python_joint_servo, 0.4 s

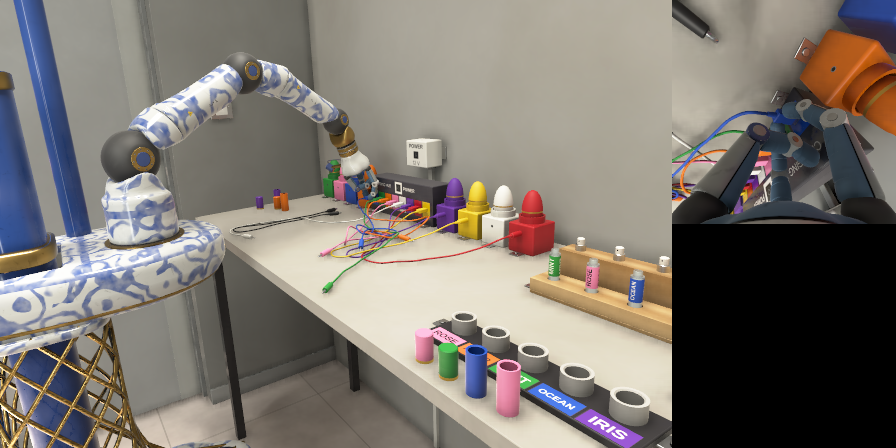R joints -17 56 -4 66 -4 37 21, 728 156 53, 38 0 -92, 92 -4 38, 20, tips 0 28 102, 12 0 143, -14 -1 143. Torso joints 553. Base. Camera -63 -1060 360, 47 85 -26, 86 -50 -7
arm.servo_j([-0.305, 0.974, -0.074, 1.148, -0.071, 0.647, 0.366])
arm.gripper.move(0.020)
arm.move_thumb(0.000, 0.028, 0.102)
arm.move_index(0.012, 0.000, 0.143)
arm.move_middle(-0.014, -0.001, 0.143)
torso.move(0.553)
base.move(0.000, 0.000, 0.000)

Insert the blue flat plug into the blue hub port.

arm.servo_j([-0.355, 0.942, -0.138, 1.276, -0.101, 0.422, 0.414])
arm.gripper.move(0.005)
arm.move_index(-0.010, 0.000, 0.132)
arm.move_middle(0.009, -0.001, 0.131)
